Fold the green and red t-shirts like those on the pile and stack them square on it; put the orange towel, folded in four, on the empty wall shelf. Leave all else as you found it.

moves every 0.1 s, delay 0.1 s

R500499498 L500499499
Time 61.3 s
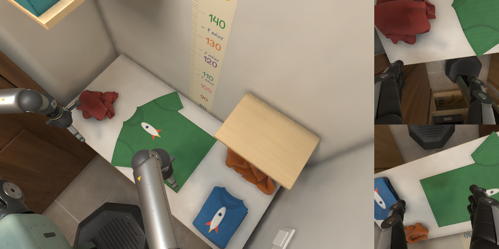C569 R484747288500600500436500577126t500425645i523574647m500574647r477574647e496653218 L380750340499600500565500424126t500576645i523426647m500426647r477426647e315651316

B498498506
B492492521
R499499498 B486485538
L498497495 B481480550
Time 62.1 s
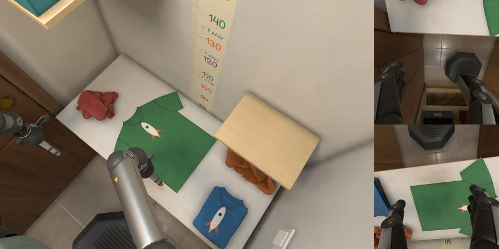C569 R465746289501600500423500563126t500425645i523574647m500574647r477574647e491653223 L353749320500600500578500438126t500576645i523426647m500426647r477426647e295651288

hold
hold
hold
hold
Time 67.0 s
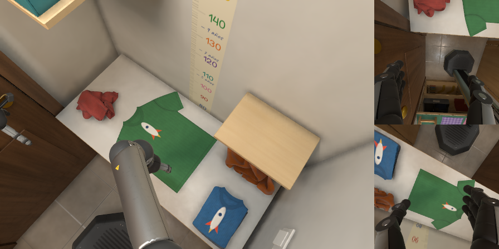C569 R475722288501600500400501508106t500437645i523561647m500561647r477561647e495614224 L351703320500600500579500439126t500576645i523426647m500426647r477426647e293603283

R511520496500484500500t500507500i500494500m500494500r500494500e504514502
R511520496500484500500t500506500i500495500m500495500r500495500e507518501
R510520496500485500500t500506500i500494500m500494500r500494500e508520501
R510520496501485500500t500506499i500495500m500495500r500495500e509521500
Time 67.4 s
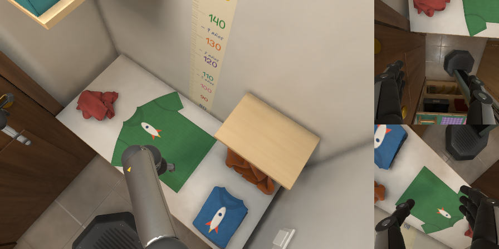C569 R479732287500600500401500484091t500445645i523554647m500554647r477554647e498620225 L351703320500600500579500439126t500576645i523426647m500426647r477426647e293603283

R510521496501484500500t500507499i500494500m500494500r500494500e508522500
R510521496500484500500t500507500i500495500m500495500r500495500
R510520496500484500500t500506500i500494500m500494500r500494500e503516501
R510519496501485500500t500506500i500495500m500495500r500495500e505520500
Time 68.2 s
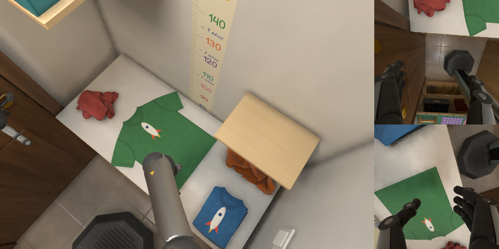C569 R488751284500600500420500440065t500458645i523542646m500542646r477542646e504636224 L351703319500600500579500439126t500576645i523426647m500426647r477426647e293603283

R510520496501485499500t500505500i500495500m500495500r500495500e503519499
R508517496501488500500t500505500i500495500m500495500r500495500e501514499
R506510498500491500500t500505500i500495500m500495500r500495500
R502505498500495500500t500504500i500495500m500495500r500495500
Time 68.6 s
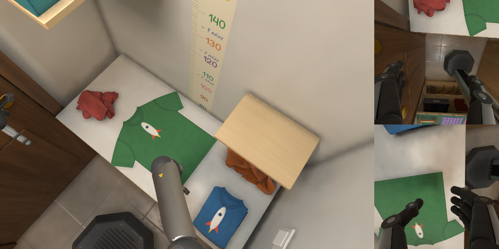C569 R493759283500600500435500424054t500464645i523536647m500536647r477536646e505644223 L351703320500600500579500439126t500576645i523426647m500426647r477426647e293603283

R500501498t500504499i500498500m500498500r500498500
Rt500513497i500494499m500494499r500494499
Rt500501500i500498500m500498500r500498500
hold
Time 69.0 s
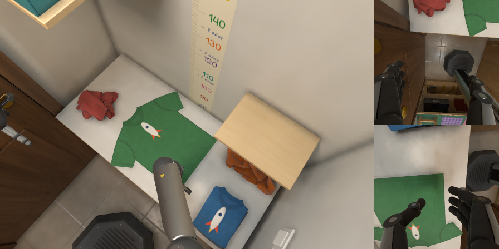C569 R493761283500600500439500421044t500470644i523532646m500532646r477532646e505645223 L351703320500600500579500439126t500576645i523426647m500426647r477426647e293603283

hold
hold
R500498498
Rt500499500
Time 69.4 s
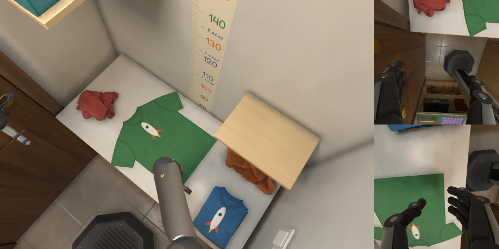C569 R493761283500600500439500421044t500469645i523530646m500530646r477530646e505645223 L351703320500600500579500439126t500576645i523426647m500426647r477426647e293603283

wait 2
L500499498
L500500498500498499500
L500503499499495498500
L500506499499492497500
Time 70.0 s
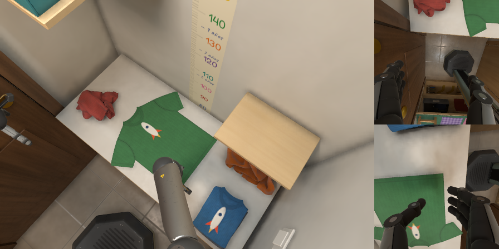C569 R493761283500600500439500421044t500468645i523530646m500530646r477530646e505644223 L351703319500600500580500440126t500576645i523426647m500426647r477426647e292603283

L500510499498489496500e491518502
L501514499497485495500e489526504
L504517499496483494500e488527504
L507521498495481493500e489530505
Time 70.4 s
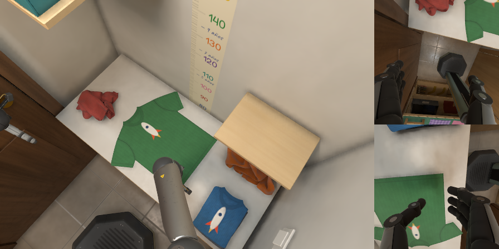C569 R493761283500600500439500421044t500468645i523530646m500530646r477530646e505645223 L352708320506600497589493454126t500576645i523426647m500426647r477426647e288611283

L510525496494480493500e491536507
L515528495492478493500e493541509
L521530493490477493500e496546511
L527532491489478494500e502547514
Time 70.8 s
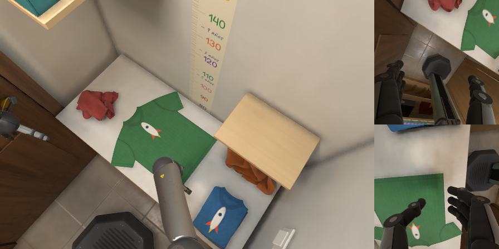C569 R493761283500600500439500421044t500468645i523530646m500530646r477530646e505645223 L356719319519598491597480485126t500576645i523426647m500426647r477426647e284625286

L533533488488479495500e508546517
L539534485487480496500
L545533483487481498500e520547521
L548532481486483500500e529544524
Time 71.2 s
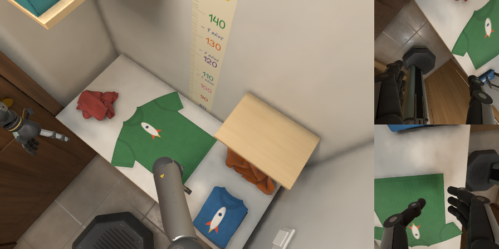C569 R493761283500600500439500421044t500468645i523530646m500530646r477530646e505644223 L371734314531593481594473521126t500576645i523426647m500426647r477426647e287645292

L551528480487485502500e536537526
L549526478489486505500e539529525
L548523478491488507500e545523526
L545521478493490508500e549517525
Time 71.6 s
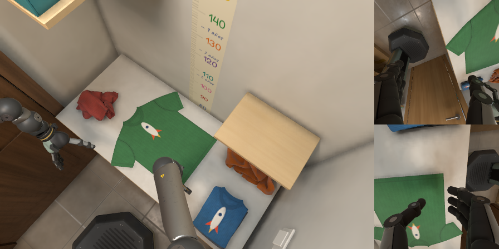C569 R493761283500600500439500421044t500468645i523530646m500530646r477530646e505645223 L393748306534589471586483548126t500576645i523426647m500426647r477426647e301661303

L540518481495491510500e550509523
L535516485498491511500e552502521
L530513489501492511500e551496518
L524511494504493511500e549491515
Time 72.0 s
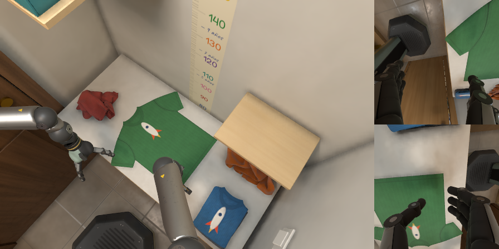C569 R493761283500600500439500421044t500468645i523530646m500530646r477530646e505644223 L411756298525591468579499561126t500576645i523426647m500426647r477426647e324666313

L519510499506493511500e549486513
L515508505508493511500e547483510
L512505510509493509500e542481507
L510502512509494508500e537481504
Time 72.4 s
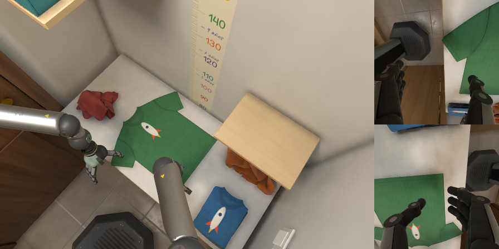C569 R493761283500600500439500421044t500468645i523530646m500530646r477530646e505644223 L420761299512597478572507569126t500576645i523426647m500426647r477426647e344660319

L507500514509494507500e533483502
L504499515509495506500e528486500
L503498513508496504500e524488499
L503498511507497503500e517488499
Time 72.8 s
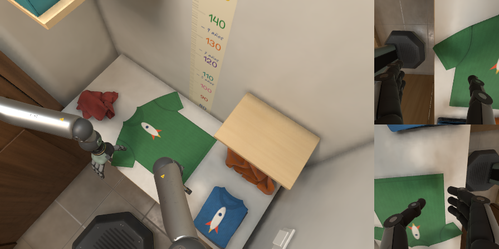C569 R493761283500600500439500421044t500468645i523530646m500530646r477531646e505645223 L423762306503600492564504576126t500576645i523426647m500426647r477426647e358652320

L501498508505498502500e514492499
L500498504503499501500
L500498501
hold
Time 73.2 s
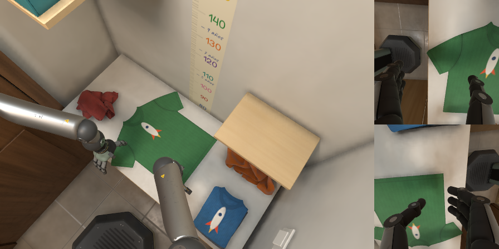C569 R493761283500600500439500421044t500468645i523530646m500530646r477531646e505644223 L424761310500600500562500579126t500576645i523426647m500426647r477426647e363648320

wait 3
L500499498
L500498497
hold
hold
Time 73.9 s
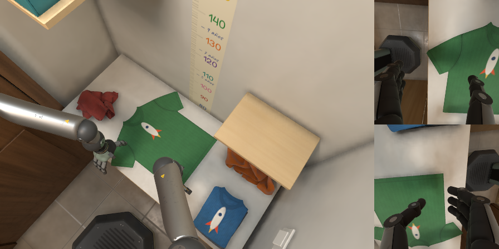C569 R493761283500600500439500421044t500468645i523530646m500530646r477531646e505644223 L424761310500600500562500579126t500576645i523426647m500426647r477426647e363648320

hold
R500501499 L499501499t500497500i500503500m500503500r500503500
R500503499 L499503500t500493502i500504501m500504501r500504501
R500505499 L500505500t500499500i500501500m500501500r500501500
R500507499 L501507500t500498500i500503500m500503500r500503500
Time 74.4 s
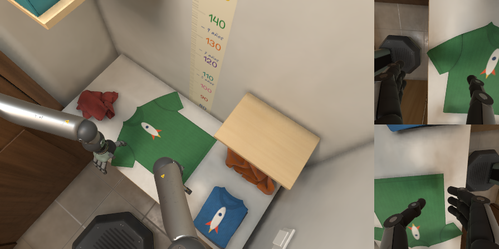C569 R493762283500600500439500421044t500468645i523530646m500530646r477531646e505645223 L424762310500600500562500579126t500573645i523429647m500429647r477429647e363649320

R500508499 L500508500t500497499i500504499m500504499r500504499
R500508498 L500508500t500495500i500505500m500505500r500505500
R500507498499500500500i500499500m500499500r500499500 L500507499500500501500t500493500i500504500m500504500r500504500
R501507499 L500507499t500496500i500505500m500505500r500505500
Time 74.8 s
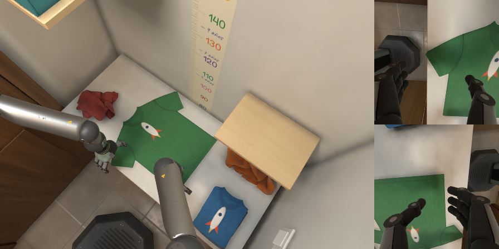C569 R493765283500600500439500421044t500468645i523530646m500530646r477531646e504648224 L424766311500600500562500579118t500569645i523433647m500433647r477433647e364651319

R501507499 L500507500t500494499
R500508498500500501500 L500507500t500493499i500505500m500505500r500505500
R500507499t500501500 L500507500499499500500t500492500i500504500m500504500r500504500
R500507499 L500507500t500492500i500505500m500505500r500505500
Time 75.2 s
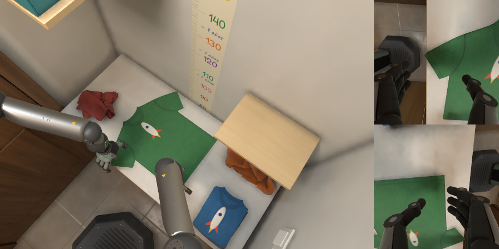C569 R494769283499600499439499421044t500468645i523530646m500530646r477530646e503650225 L424769311499600500562501579106t500562645i523439647m500439647r477439647e365653319

R500507499 L500507500t500493500i500504500m500504500r500504500
R500508499t500501500i500499500m500499500r500499500 L500507500t500494500i500505500m500505500r500505500
R500508499t500503500i500498500m500498500r500498500 L500508500t500494500i500508500m500508500r500507500
R500507499t500501500i500499500m500499500r500499500 L500508500t500494500i500506500m500506500
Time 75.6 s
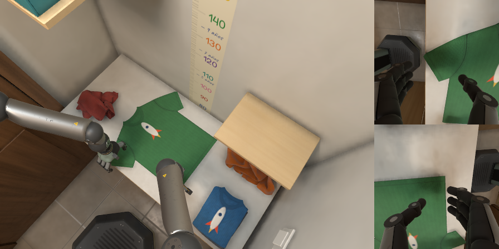C569 R494773283499600499439499421043t500469645i523530646m500530646r477530646e502653225 L424773311499600499561502579093t500554645i523444647m500444647r477444647e366656318

R500507499 L500507500t500494500i500507500m500507500r500507500
R500507498 L500507500t500494500i500505500m500505500r500505500
R500507499e497512500 L500507500t500494500i500505500m500505500r500505500
R501507499499500500500e495514501 L500507500t500494500i500506500m500506500r500506500
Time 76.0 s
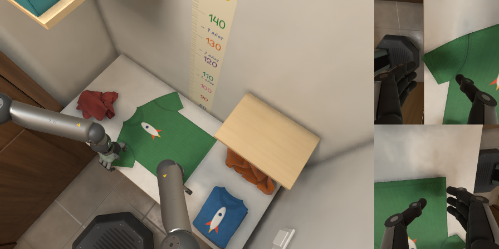C569 R494776283499600499439499421040t500470645i523529646m500529646r477529646e501656226 L424777312499600499561502579079t500548645i523452647m500452647r477451647e367658318

R501508498 L500507500500500501500t500494500
R500507500 L500507500t500494500i500506500m500506500r500506500
R499507499i500499500m500499500r500499500 L500507500t500493500i500505500m500505500r500505500
R500507498500500501500 L500508499t500496500i500506500m500506500r500506500
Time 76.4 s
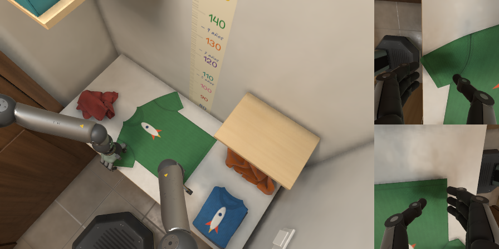C569 R494780283499600498439498421040t500470645i523529646m500529646r477529646e500660226 L424780313498600498561502579067t500542645i523458647m500458647r477457647e369660317

R501507499 L500508499t500495500i500505500m500505500r500505500
R501507499 L500507500499500500500t500495500i500506500m500506500r500506500
R500508498t500501500 L500507500t500495500i500505500m500505500r500508500
R500508499 L500507500t500495500i500505500m500505500r500505500
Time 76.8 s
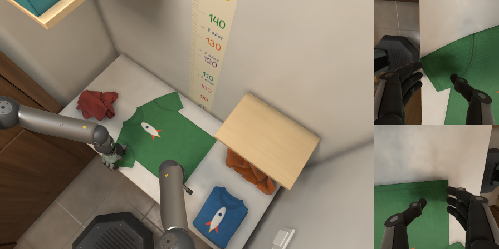C569 R494783283498600498439497421040t500470645i523528646m500528646r477528646e498663226 L424784313498600498561503579055t500537645i523464647m500464647r477463647e370663317

R500507499 L500507500t500494500i500505500m500505500r500505500
R500506499 L500507500i500505500m500505500r500505500
R500506499i500499500m500499500r500499500e494512501 L500505500t500497499i500502500m500502500r500502500
R500504499e495512500 L500504500t500490497i500505499m500505499r500505499
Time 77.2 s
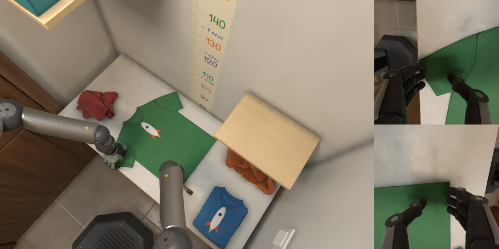C569 R495787283498600498439497421039t500471645i523528646m500528646r477528646e497666227 L424788313498600497561503579044t500531646i523469647m500469647r477470647e371665316

Lt500498500i500502500m500502500r500502500
Lt500497500i500502500m500502500r500502500
Lt500503501
hold
hold
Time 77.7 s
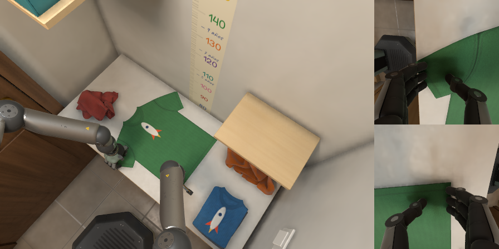C569 R495788283498600498439497421038t500471645i523527646m500527646r477527646e496669226 L424789314498600497561503579037t500527645i523473647m500473647r477473647e371666315

hold
R501503500 L500502499
R501506500 L500504499
R500505500 L500503498
hold
